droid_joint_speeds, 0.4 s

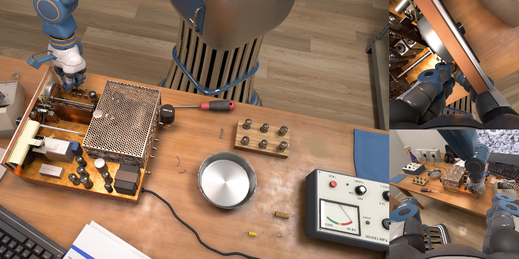R joints 26 28 3 129 70 51 -58, 407 -114 313, 29 87 -39, 91 -38 -16, 115, tips 0 -72 116, 15 70 117, -15 70 117. L joints -16 73 -10 75 137 -32 -30, 596 66 90, 23 15 -96, 23 -97 -10, 0, tips 0 11 116, 15 -9 120, -16 -9 120. Torso joints 251. Camera 638 626 787, -31 -33 -89, -82 57 7

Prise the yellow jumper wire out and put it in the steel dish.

[0.00, 0.00, 0.00, 0.00, 0.00, 0.00, 0.00, 0.00, 0.000, 0.000, 0.000, 0.000, 0.000, 0.000, 0.000, 0.000, 0.000, 0.00, -0.03, 0.01, 0.01, 0.00, -0.02, -0.01, 1.00, 0.000, -0.003, -0.002, 0.000, 0.000, 0.001, 0.000, 0.001, 0.000, 0.000]
